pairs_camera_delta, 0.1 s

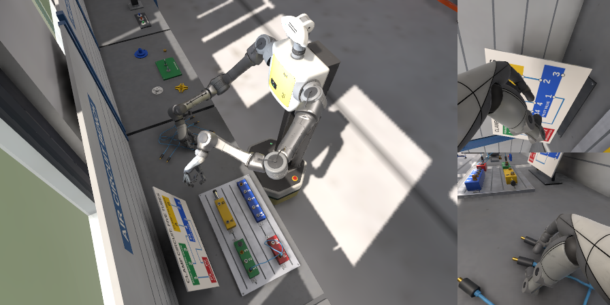R -219 -57 1697, 54 52 66, -13 83 -54, 15, tips 16 29 123, 18 73 123, 7 47 80, -11 43 71. L -153 159 1287, 26 94 24, 93 -30 20, 14, tips 16 -29 122, 18 -73 124, 7 -47 80, -11 -43 71. Base. Camera 1406, 0 -54 -84

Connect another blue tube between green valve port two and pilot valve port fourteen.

R: position x=+7 y=+5 z=+7 rotation rx=+0.1 ry=+0.0 rz=-0.2 grip=+1 thumb thumb_x=+0 thumb_y=-1 thumb_z=+0 index index_x=+0 index_y=+0 index_z=+0 middle middle_x=+0 middle_y=+0 middle_z=+1 ring ring_x=+0 ring_y=+0 ring_z=+0 | L: position x=+0 y=+0 z=+0 grip=+1 thumb thumb_x=+0 thumb_y=+0 thumb_z=+0 index index_x=+0 index_y=+0 index_z=+1 middle middle_x=+0 middle_y=+0 middle_z=+0 ring ring_x=+0 ring_y=-1 ring_z=-1 | base forward=+0 left=+0 turn_left=+0.0
